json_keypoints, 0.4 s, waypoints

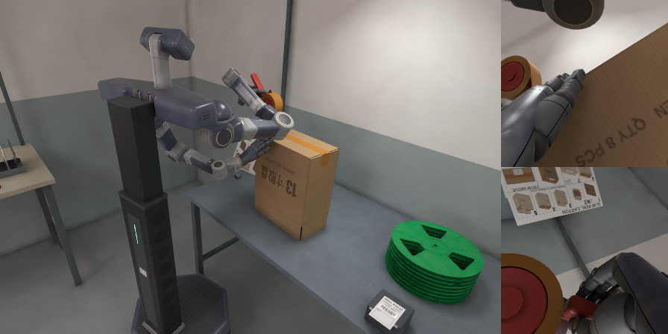R 568 -69 605, 89 -43 -11, 27 72 -63, 17, tips 15 28 125, 21 59 125, 4 61 125, -12 62 122, -28 63 109. L 423 -217 354, 81 -44 -39, -34 19 -92, 30, tips 55 -104 74, 27 -144 97, 5 -153 102, -17 -144 97, -39 -122 86. Base. Camera -691 -934 996, 72 52 -46, 60 -80 2
{"right": {"points": [461.0, -17.1, 618.4, 563.3, -82.6, 616.9, 573.4, -55.8, 593.4], "thumb": [14.9, 28.4, 124.7], "index": [20.8, 59.4, 124.6], "middle": [3.9, 61.4, 125.4], "ring": [-12.4, 62.3, 121.8], "little": [-27.6, 62.7, 109.4]}, "left": {"points": [325.5, -164.9, 400.3, 414.4, -212.6, 330.8, 431.4, -221.8, 376.6], "thumb": [55.4, -103.8, 74.2], "index": [27.0, -143.6, 97.0], "middle": [4.6, -153.5, 102.2], "ring": [-17.2, -144.4, 97.4], "little": [-39.5, -121.8, 85.8]}, "base": [0.0, 0.0, 0.000]}

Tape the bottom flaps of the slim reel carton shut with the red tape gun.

{"right": {"points": [474.0, 27.9, 578.6, 578.0, -32.8, 579.1, 583.0, -20.7, 562.0], "thumb": [24.2, 60.8, 111.7], "index": [20.2, 52.3, 122.3], "middle": [4.1, 56.4, 123.4], "ring": [-11.7, 54.8, 119.1], "little": [-26.6, 57.8, 108.4]}, "left": {"points": [326.3, -165.0, 400.6, 415.1, -212.8, 331.0, 432.0, -222.0, 376.2], "thumb": [54.7, -104.4, 74.4], "index": [26.9, -143.6, 97.0], "middle": [4.3, -152.7, 102.2], "little": [-40.5, -121.8, 86.8]}, "base": [-0.9, 0.2, 0.000]}
